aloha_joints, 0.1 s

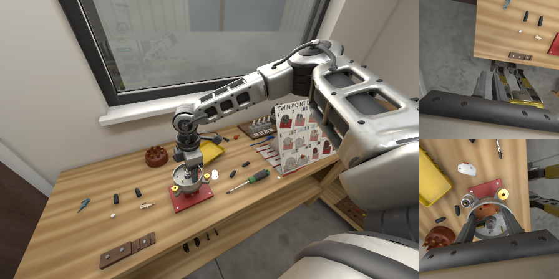R joints 108 31 -121 105 -80 66 161, 424 -125 120, 0 1 -100, -100 7 0, 56. L joints 129 74 -106 123 -69 102 45, 330 300 290, 0 -1 -100, -9 -100 1, 14. Torso joints 479. Base. Head -27 38. Camera 117 -39 505, 71 -35 -61, -45 -89 0
[2.249, 1.288, -1.856, 2.141, -1.213, 1.772, 0.779, 0.12, 1.878, 0.547, -2.107, 1.831, -1.392, 1.148, 2.811, 0.51, 0.479, 0.000, 0.000, 0.000, -0.465, 0.662]

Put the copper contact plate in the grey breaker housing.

[2.249, 1.287, -1.856, 2.141, -1.212, 1.772, 0.779, 0.12, 1.928, 0.566, -2.068, 1.837, -1.341, 1.208, 2.747, 0.51, 0.479, 0.000, 0.000, 0.000, -0.464, 0.662]
